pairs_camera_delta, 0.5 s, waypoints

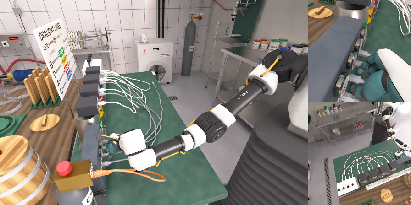R -199 220 670, -48 79 39, -22 -54 81, 16, tips 14 25 125, 15 69 126, 7 44 71, -10 41 63, -21 39 57. Base. Camera 1444, -1 -83 -56

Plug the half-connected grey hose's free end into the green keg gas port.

position x=+51 y=-49 z=-6 rotation rx=+2.4 ry=-1.6 rz=-2.6 grip=-1 thumb thumb_x=+0 thumb_y=+0 thumb_z=+0 index index_x=+0 index_y=-1 index_z=-1 middle middle_x=+0 middle_y=+0 middle_z=+3 ring ring_x=+0 ring_y=+0 ring_z=+3 little little_x=+0 little_y=+0 little_z=+1 | base forward=+0 left=+0 turn_left=+0.0
